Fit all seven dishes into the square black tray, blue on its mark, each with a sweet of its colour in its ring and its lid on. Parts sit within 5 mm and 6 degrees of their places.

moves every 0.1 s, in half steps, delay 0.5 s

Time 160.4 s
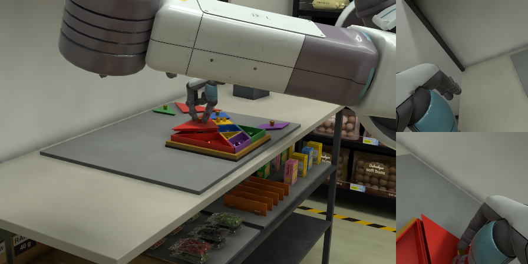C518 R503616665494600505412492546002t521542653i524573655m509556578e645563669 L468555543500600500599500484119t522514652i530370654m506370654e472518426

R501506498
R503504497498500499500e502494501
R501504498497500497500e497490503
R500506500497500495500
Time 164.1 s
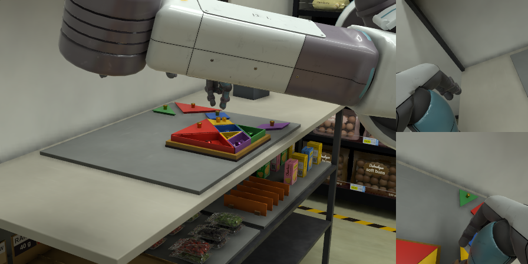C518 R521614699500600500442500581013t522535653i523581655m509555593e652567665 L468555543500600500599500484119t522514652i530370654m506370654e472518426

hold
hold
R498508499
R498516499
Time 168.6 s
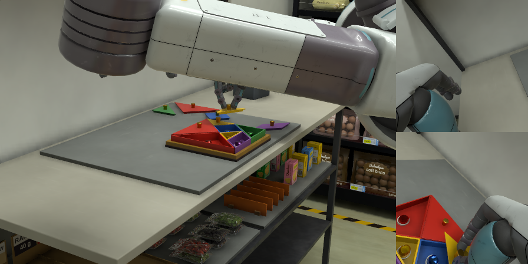C518 R526607672502600495400502505002t521540653i524571655m509555579e661571659 L468555543500600500599500484119t522514652i530370654m506370654e472518426

R500522450497460497500
R500534460497466497500
R499542473497476497500
R500540487498488499500
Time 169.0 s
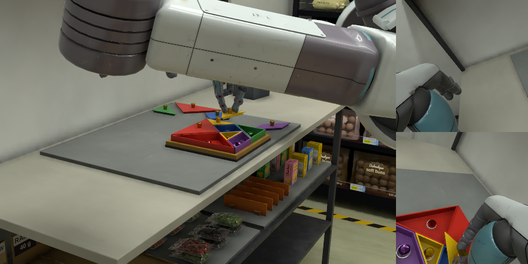C518 R526608660503600494403502478002t521540653i524571655m509555579e659571660 L468555543500600500599500484119t522514652i530370654m506370654e472518426

hold
hold
hold
hold
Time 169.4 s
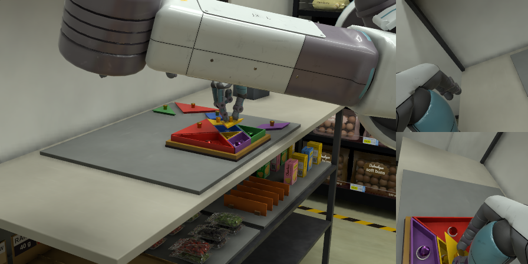C518 R525614652506600494410503456002t521540653i524571655m509555579e655569663 L468555543500600500599500484119t522514652i530370654m506370654e472518426

R498504499499500502500
R497508497496500502500
R497510497
R498510499
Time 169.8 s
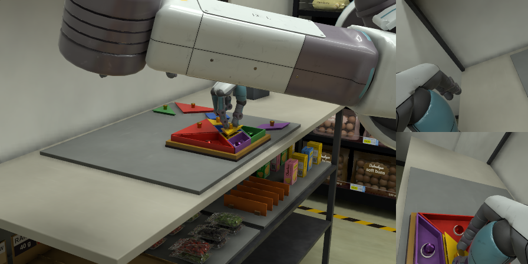C518 R526616651507600494411503454002t521540653i524571655m509555579e655569663 L468555543500600500599500484119t522514652i530370654m506370654e472518426

R499508502
R497506503502500501500
R499504502503500505500
R501504498505500510500
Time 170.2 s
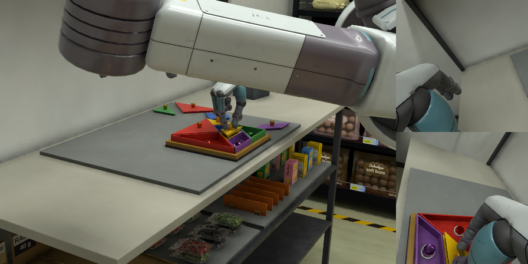C518 R525618651506600492411502454002t521540653i524571655m509555579e655570663 L468555543500600500599500484119t522514652i530370654m506370654e472518426

R505506497507500511500
R507506495507500511500
R505504497503500508500
R503502500502500504500
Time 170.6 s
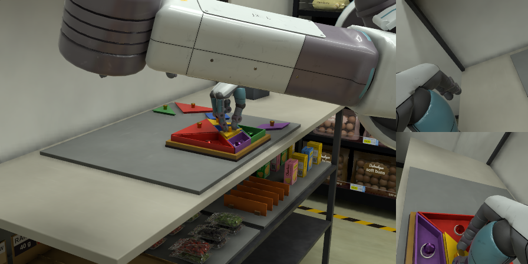C518 R525619651505600493411501454002t521540653i524571655m509555579e656570662 L468555543500600500599500484119t522514652i530370654m506370654e472518426

hold
hold
Rt500503499i500496499
Rt500501500i500500501
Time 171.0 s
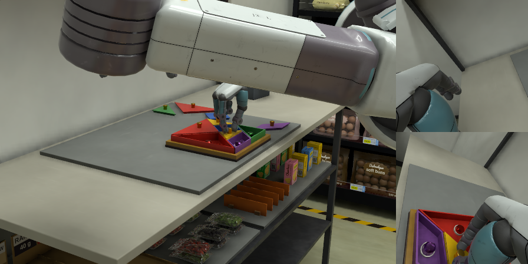C518 R526620650498600497411497454002t521540653i524572655m509555579e660574659 L468555543500600500599500484119t522514652i530370654m506370654e472518426

Rt500499500i500501500
hold
Rt500499500i500501499
Rt500499500
Rt500495500i499505500m500500501
Rt501491500i499509500m500498504
Rt500493500m500499509
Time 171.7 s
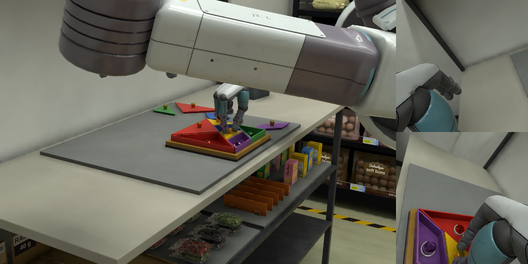C518 R526620651497600497411496454004t521539653i524573656m509555579e660574659 L468555543500600500599500484119t522514652i530370654m506370654e472518426

Rt500497500i499504499m500500506
Rt500501500m500500504
Rm500500503
R502488501500502500500
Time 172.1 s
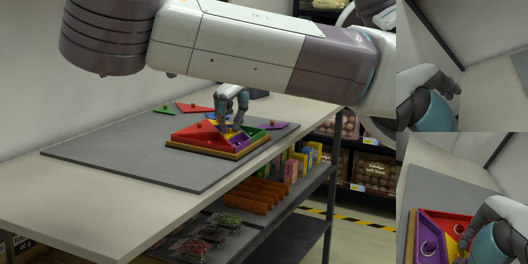C518 R525620651497600497411496454011t521534653i523578655m509554580e660574659 L468555543500600500599500484119t522514652i530370654m506370654e472518426

R506466505500506500500i500499500m500500503e507494498
R519450524501514498500t500501500m499500503
R539450549501524498500
R558464573501532498500t500502500m500501502
R572482588501534498500m500501502e560522454
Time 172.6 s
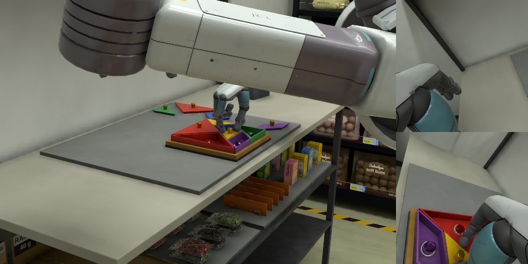C518 R526620651497600497411496454015t521532653i523582655m509553588e660574659 L468555543500600500599500484119t522514652i530370654m506370654e472518426

R575496593501536498500e559516453
R574502595500538497500
R574506595501538496500
R574514595503536497500
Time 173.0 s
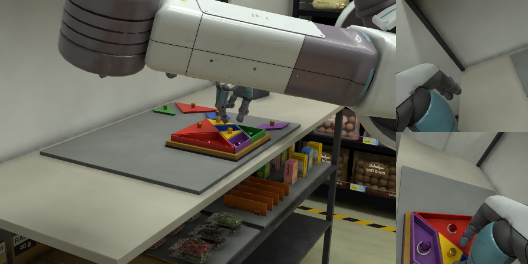C518 R531611657497600498406497465014t522533653i523581655m508553591e667576654 L468555543500600500599500484119t522514652i530370654m506370654e472518426

R570526591503536497500
R565540584503536497500
R555548571501532496500e526508472
R541548553503524497500e521504478
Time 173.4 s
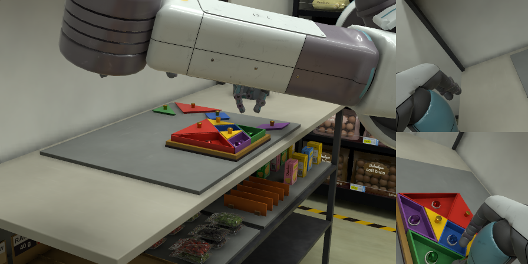C518 R546610675498600499401498490013t522534653i523581655m508554593e677579645 L468555543500600500599500484119t522514652i530370654m506370654e472518426

R525534532501516498500
R511518515
hold
hold
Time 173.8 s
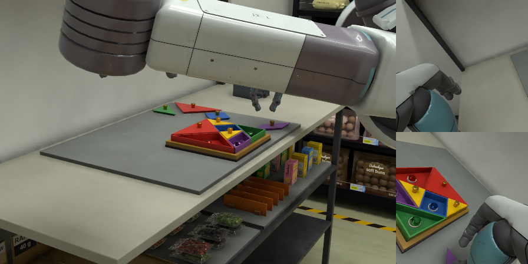C518 R560615693500600499401500514013t522534653i523581655m508554593e684583638 L468555543500600500599500484119t522514652i530370654m506370654e472518426

hold
R498506499
R498514499503502500500
R498522499
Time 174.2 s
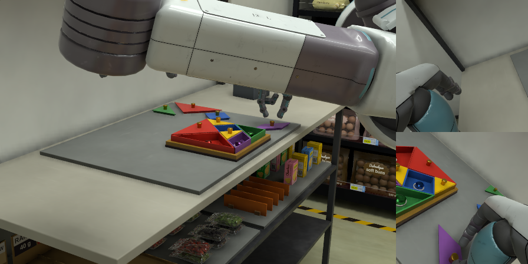C518 R565621699501600499403501524013t522534653i523581655m508554593e685583636 L468555543500600500599500484119t522514652i530370654m506370654e472518426

R500524500
R500524500
R499518502
R500512500
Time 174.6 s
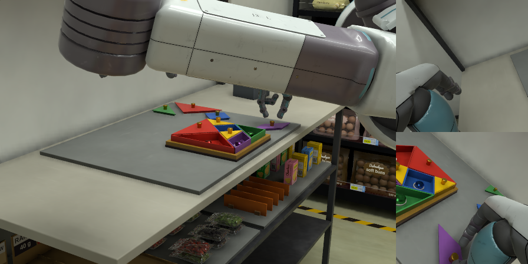C518 R565622699501600500403501524013t522534653i523581655m508554593e685583636 L468555543500600500599500484119t522514652i530370654m506370654e472518426

R500504500
hold
hold
Rt500502500i500498500
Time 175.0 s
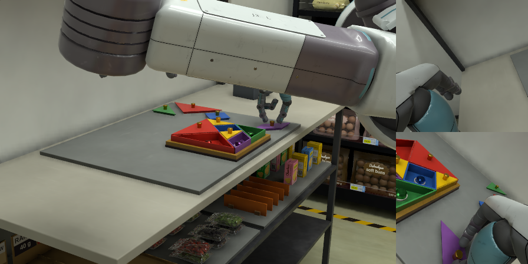C518 R565626699501600501403501525013t522534653i523581655m508554593e685585635 L468555543500600500599500484119t522514652i530370654m506370654e472518426

Rt500504500i501496500
hold
Rt499503500i500496500
Rt500503500i500496500
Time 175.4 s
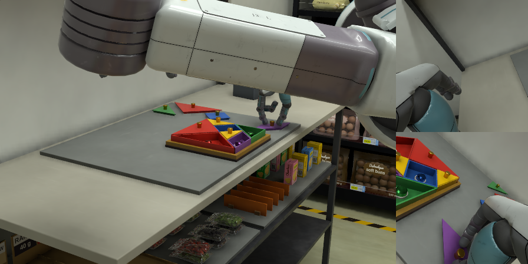C518 R565627699501600501403501525013t522534653i523581655m508554593e685585635 L468555543500600500599500484119t522514652i530370654m506370654e472518426

Rt500503500i500496500
Rt500503500i501496500
Rt500503500i500498500
Rt500501499i500498499m500500499
Rt501505498i501495498m500500497
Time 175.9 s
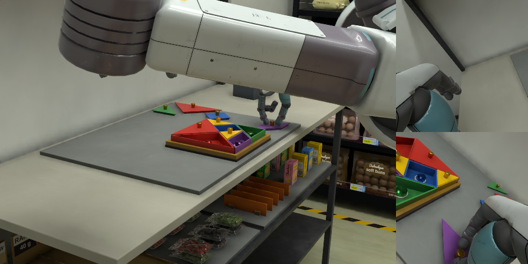C518 R565627699501600501403501525006t521539653i524576655m508554593e685585635 L468555543500600500599500484119t522514652i530370654m506370654e472518426

R500490500i501494498m500499496
R498468499m500500496
R497444492500494500500t500505499m500500496
R490424481499484502500m500500496
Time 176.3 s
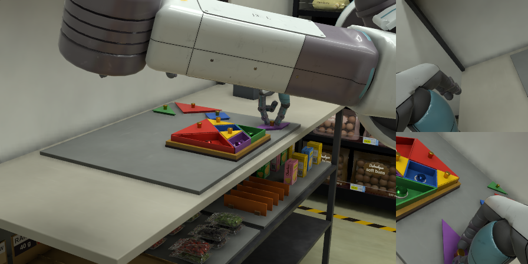C518 R565627699501600501403501525003t522541653i524574655m508554593e685585635 L468555543500600500599500484119t522514652i530370654m506370654e472518426

R481422460499476502500m500500496
R468432439499470502500e486482522
R457456418496468502500m500500496e487484521
R450476407496466502500
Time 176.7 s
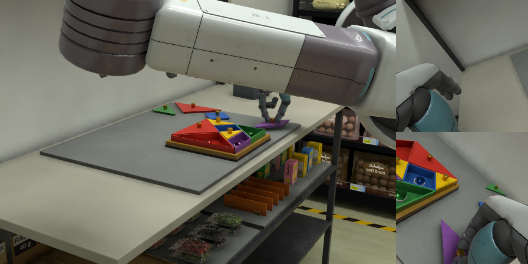C518 R564622698501600501403500523002t522541652i524573654m508554588e685584636 L468555543500600500599500484119t522514652i530370654m506370654e472518426

R448492403496466502500m500500496
R447498402496466502500
R448502403495468503500m500501498
R448500403495468503500e471492528
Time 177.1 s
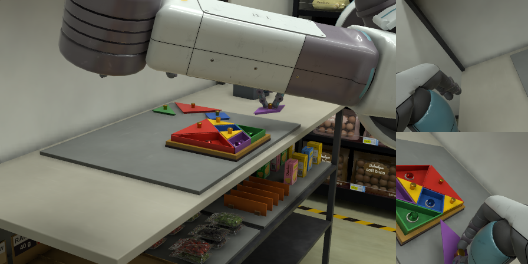C518 R558608687499600500400499505002t521541653i524573654m509554583e683580640 L468555543500600500599500484119t522514652i530370654m506370654e472518426

R448500403496468502500e466486534
R447500402496466502500e459484539
R449508406496468502500e455488538
R454522416495470503500e455484535
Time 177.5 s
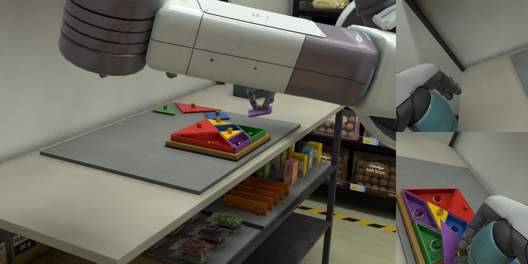C518 R549607670498600498401498485002t521541653i524573654m509554580e680580643 L468555543500600500599500484119t522514652i530370654m506370654e472518426

R464536435496476502500e467488527
R480546462496484502500
R490538484499492502500
R498522496
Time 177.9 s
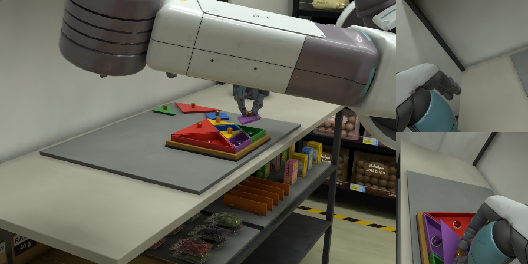C518 R537608649498600496408496460002t521541653i524573654m509555579e670577652 L468555543500600500599500484119t522514652i530370654m506370654e472518426

hold
Rt502506499
hold
hold
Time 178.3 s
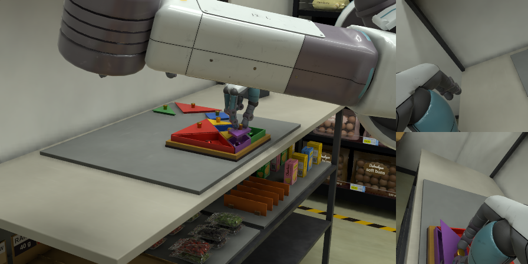C518 R532615639498600494414495449002t521541653i524573654m509555579e665575655 L468555543500600500599500484119t522514652i530370654m506370654e472518426

R500504500501504498500
R498508499501508498500
R498510499501506498500
R500510500
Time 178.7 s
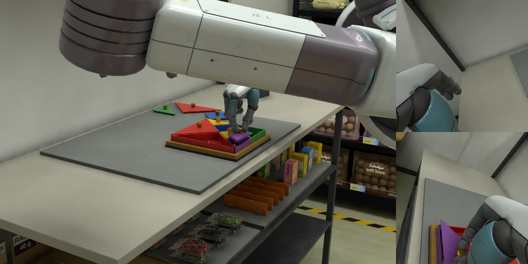C518 R532616639498600494414495449002t522541653i524573654m509555579e666576655 L468555543500600500599500484119t522514652i530370654m506370654e472518426

R499508504
R501506508
R500504506503500500500
R500506500506500500500
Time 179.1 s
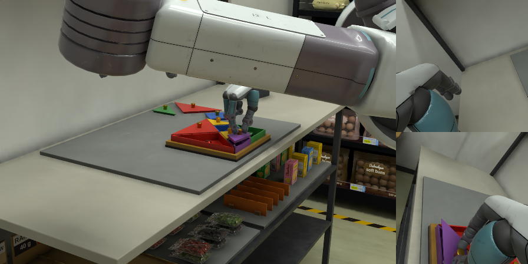C518 R532617639498600494412496452002t522541653i524573654m509555579e666575655 L468555543500600500599500484119t522514652i530370654m506370654e472518426

R500508494507500498500
R500508494507500498500
R498504496506500500500
hold
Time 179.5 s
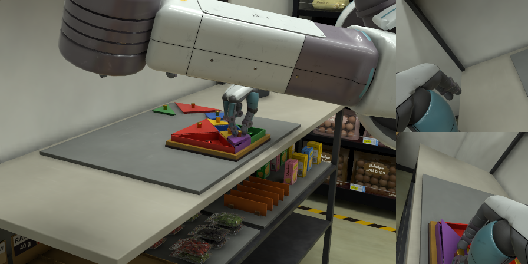C518 R532619640498600495412496452002t522541653i524573654m509555579e666576655 L468555543500600500599500484119t522514652i530370654m506370654e472518426

hold
hold
Rt500503499i500497499
Rt500499500i500499500
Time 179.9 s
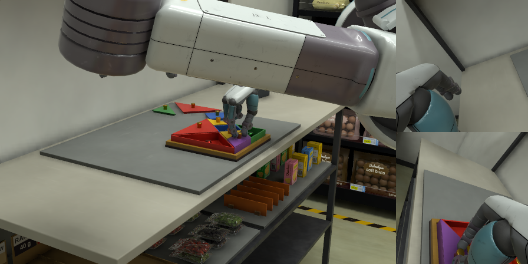C518 R532620639499600500412499452002t522541653i524573654m509555579e665575656 L468555543500600500599500484119t522514652i530370654m506370654e472518426

Ri500501500
hold
Rt500499500i500501500
Ri500502500
Rt500495500i499506500m500500501
Rm500498504
Ri499504500m500499509
Rm500501506
R502490501500502500500i500501500m500500504
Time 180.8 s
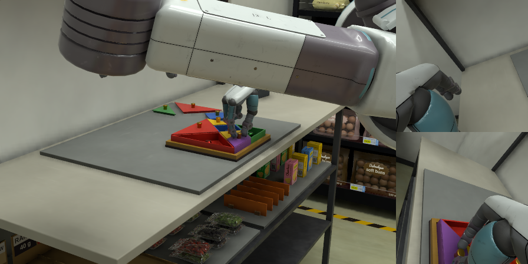C518 R532620639499600500412499452005t522539653i524575655m509555579e666575656 L468555543500600500599500484119t522514652i530370654m506370654e472518426

R500470506500506500500m500500503
R498454524500512500500m500500503
R491448553500522500500m500500503e496492505
R488460582498530499500m500500503e495490506
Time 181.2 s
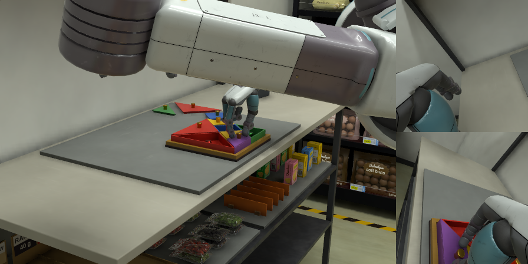C518 R532620639499600500412499452012t522535653i523581655m509554586e666575656 L468555543500600500599500484119t522514652i530370654m506370654e472518426

R484478599500534500500m500500503e495490506
R483494609501536498500
R483500612501538498500
R483500612501538498500
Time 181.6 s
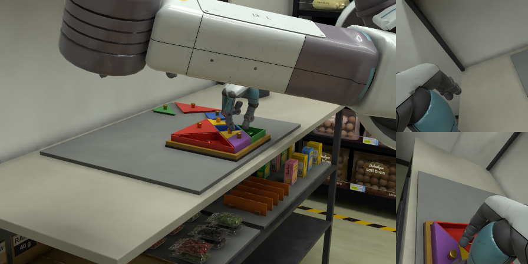C518 R531612644499600500409499459012t522535653i523581655m509554590e666574656 L468555543500600500599500484119t522514652i530370654m506370654e472518426

R483502612503536500500
R482502613503536500500e483488514
R482502613503536500500e477482517
R483500612503538500500e477482517
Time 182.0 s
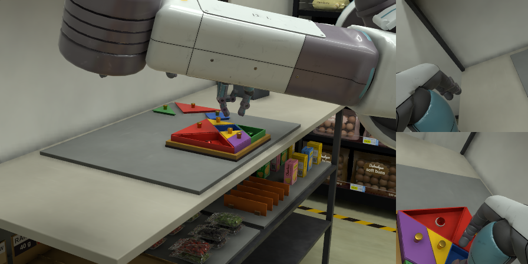C518 R528609665500600499401500483012t522535653i523581655m509554592e664573657 L468555543500600500599500484119t522514652i530370654m506370654e472518426

R483500612503538500500e474484518
R483508612503538500500e470482519
R482516611503536500500e466478521
R483530604503536500500
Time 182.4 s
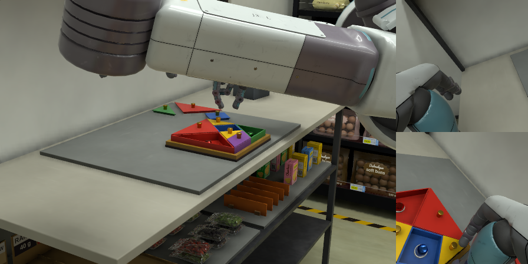C518 R525610688501600499400501508012t522535653i523581655m509554592e660571660 L468555543500600500599500484119t522514652i530370654m506370654e472518426

R483542596503534500500
R486548581503530500500
R492546562503524500500
R494532537503516500500
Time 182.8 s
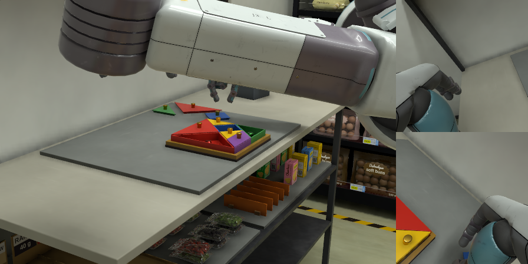C518 R522611710501600499406501533012t522535653i523581655m509554592e653567664 L468555543500600500599500484119t522514652i530370654m506370654e472518426

R499516517
hold
hold
R498500499502500501500
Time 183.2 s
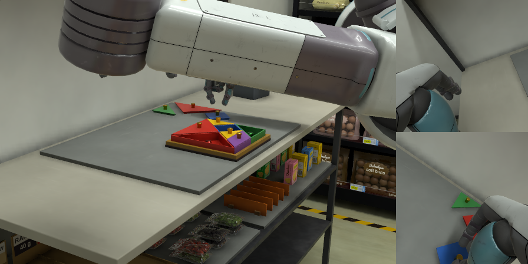C518 R520619726501600499415502552012t522535653i523581655m509554592e647564668 L468555543500600500599500484119t522514652i530370654m506370654e472518426

hold
R500502500
R500508500
R498516499
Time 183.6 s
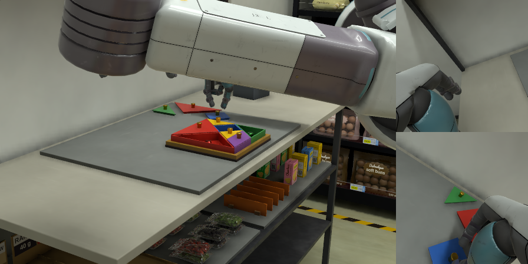C518 R520621729501600500416501555012t522535653i523581655m509554593e646563668 L468555543500600500599500484119t522514652i530370654m506370654e472518426

R498522499
R500524500
R500522500e503494500
R500520500
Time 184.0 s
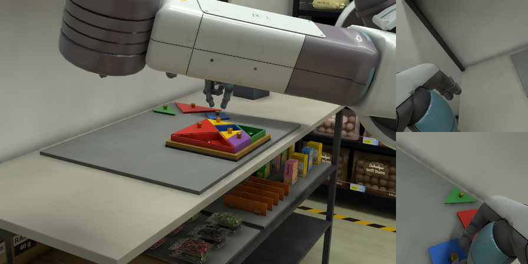C518 R520622729501600500416501555012t522535653i523581655m509554593e646564668 L468555543500600500599500484119t522514652i530370654m506370654e472518426

R500512500500502500500
hold
hold
Rt500501500i500499500
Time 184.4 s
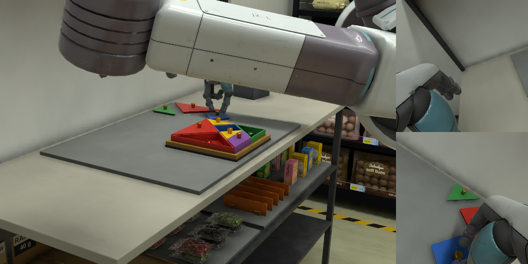C518 R520626729501600500416501555012t522535653i523581655m509554593e646563668 L468555543500600500599500484119t522514652i530370654m506370654e472518426

Rt500504500i500496500
hold
Rt500504500i501496500
Rt500503500i501496500
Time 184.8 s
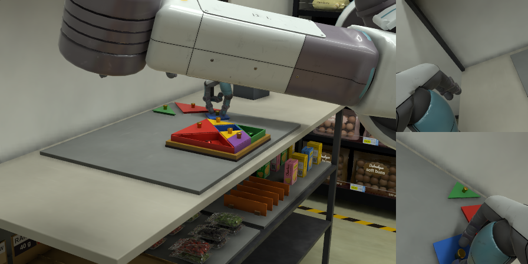C518 R520628728501600500417500555012t522535653i523581655m509554593e646563668 L468555543500600500599500484119t522514652i530370654m506370654e472518426

Rt499503500i500496500
Rt499503500i500496500
Rt500498500i501495500
Ri501495500
R500502500t500503499i500498499
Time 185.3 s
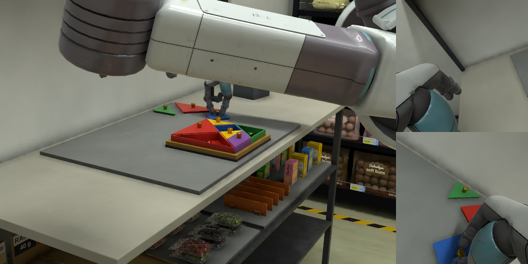C518 R520628729501600500417500555005t522540653i524577655m509554593e646563668 L468555543500600500599500484119t522514652i530370654m506370654e472518426

Rt501508499i501495498m500500497
Rt501509498i501494497m500499496
R500498500m500500496
R501478498i501493498m500500496
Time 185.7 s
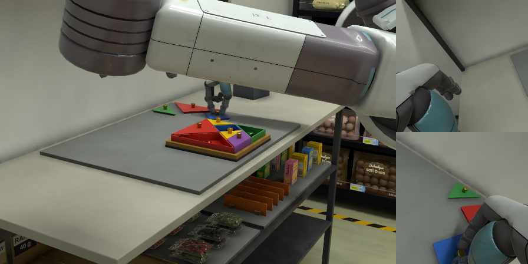C518 R520627729501600501417500555004t521539653i524573655m509554593e646563668 L468555543500600500599500484119t522514652i530370654m506370654e472518426

R501452496t500506499m500500496
R503426481m500500496
R503416463499500502500
R506424434497500503500m500500496e526508488
R511444410497500503500
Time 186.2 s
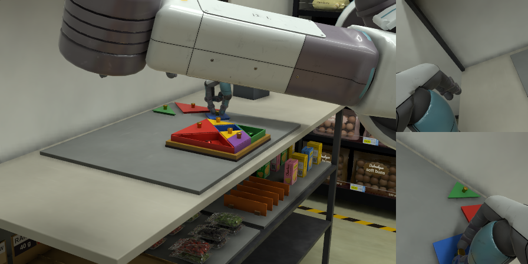C518 R520627728501600500417501555001t522542653i524573654m509554588e646563668 L468555543500600500599500484119t522514652i530370654m506370654e472518426

R513470393497500503500i501494498m500500496
R515488387497500503500
R513500383496500502500m500501498e538520477
R513502383496500502500e534516479
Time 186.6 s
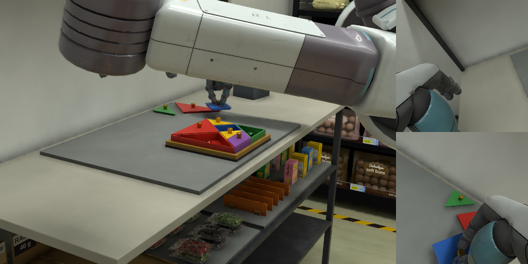C518 R520613724500600500417500555001t521541653i524573655m509554584e650565666 L468555543500600500599500484119t522514652i530370654m506370654e472518426

R513502383495500503500e532518478
R512502384495500503500e528518479
R511512391495500503500e524514481
R511528404496500502500
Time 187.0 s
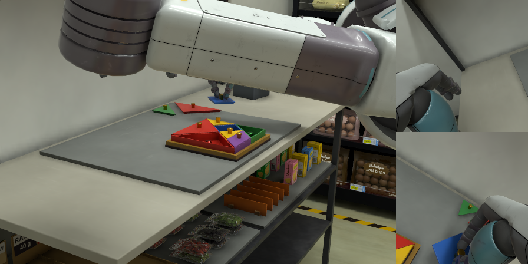C518 R522607702497600499417498556001t521541653i524573655m509554579e658570661 L468555543500600500599500484119t522514652i530370654m506370654e472518426

R507542433
R504548464497500500500
R500534487
hold
